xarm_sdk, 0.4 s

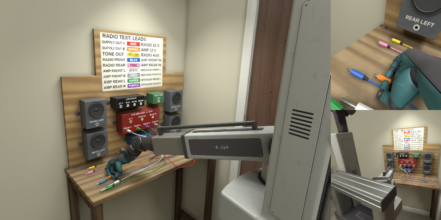R 654 380 845, -21 42 -88, 94 33 -7, 0, tips 19 37 104, 20 56 102, 6 35 84, -8 31 76, -18 32 67. Base. Camera -273 644 1419, 83 -50 -24, -51 -86 2
arm.set_servo_cartesian([654.1, 380.0, 845.0, -175.4, -27.7, 107.2])
arm.set_gripper_position(0)
arm.move_thumb(18.7, 36.7, 103.6)
arm.move_index(19.9, 56.1, 101.9)
arm.move_middle(6.4, 34.9, 84.3)
arm.move_ring(-8.2, 30.6, 75.8)
arm.move_little(-17.5, 31.8, 67.5)
base.move(0.0, 0.0, 0.0)

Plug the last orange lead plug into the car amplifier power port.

arm.set_servo_cartesian([654.7, 380.3, 849.8, -175.4, -27.7, 107.2])
arm.move_thumb(22.5, 64.9, 80.8)
arm.move_index(25.8, 32.9, 81.6)
arm.move_middle(6.5, 32.3, 78.1)
arm.move_ring(-8.2, 29.0, 69.8)
arm.move_little(-16.2, 31.3, 61.1)
base.move(0.2, 0.1, 0.0)
